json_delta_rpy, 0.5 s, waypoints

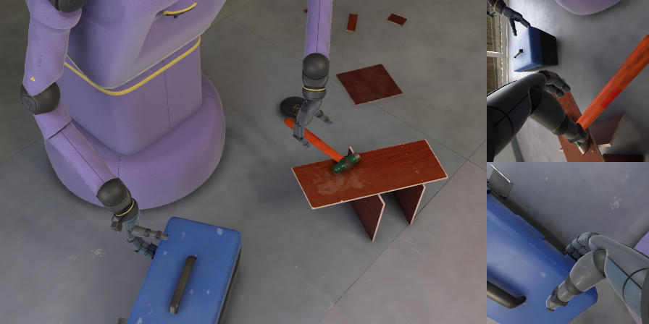R 428 -291 174, 79 41 -46, -41 -21 -89, 83, tips 16 -11 104, 26 92 106, 7 92 106. L 532 241 266, 51 25 -82, 15 91 37, 75, tips 17 5 106, 26 -85 107, 7 -85 107. Camera 1210 -840 1622, -43 48 -76, 74 68 2

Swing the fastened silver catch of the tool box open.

{"right": {"position": {"x": -4.6, "y": -3.3, "z": -18.0}, "rotation": {"roll": -0.1, "pitch": 0.2, "yaw": 0.2}, "thumb": {"thumb_x": 0.1, "thumb_y": -0.7, "thumb_z": -0.3}, "index": {"index_x": 0.0, "index_y": 0.4, "index_z": 0.0}, "middle": {"middle_x": 0.0, "middle_y": 0.1, "middle_z": -0.1}}, "left": {"position": {"x": 0.1, "y": 0.4, "z": 0.3}, "rotation": {"roll": 0.0, "pitch": -0.2, "yaw": -0.1}, "grip": 0.89, "thumb": {"thumb_x": 0.0, "thumb_y": -0.3, "thumb_z": 0.3}, "index": {"index_x": 0.0, "index_y": 0.7, "index_z": -0.2}, "middle": {"middle_x": 0.0, "middle_y": -1.3, "middle_z": -0.2}}}
